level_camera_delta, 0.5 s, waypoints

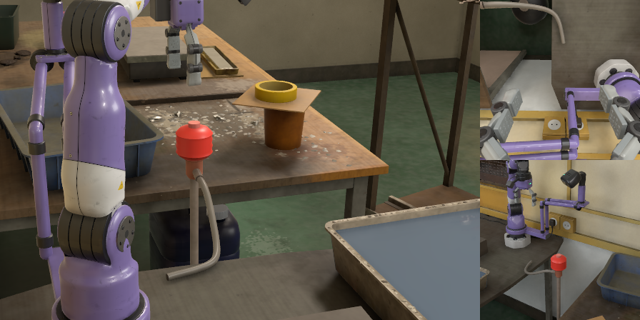R -75 277 1011, 1 100 2, 38 1 -93, 80. Camera 606, 1 37 93, 100 -2 0

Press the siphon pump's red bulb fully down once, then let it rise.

R509528581512462494422
